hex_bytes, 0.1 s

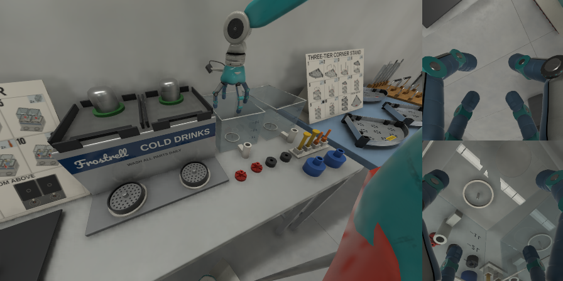R 72 225 485, -1 100 1, 94 0 34, 105, tips 0 -59 123, 59 0 123, 0 59 123, -59 0 123. L -458 162 -195, -1 100 1, 79 0 62, 45, tips 0 30 123, 29 0 123, 0 -29 123, -29 0 123. Base. Head -38 40. Camera 1106, 0 64 77, 100 0 0

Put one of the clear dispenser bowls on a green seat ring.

7FC8018678008008002A6800800800800800800800800800800800800800800800800800800A26800800800800800800800800800800800800800800800800800
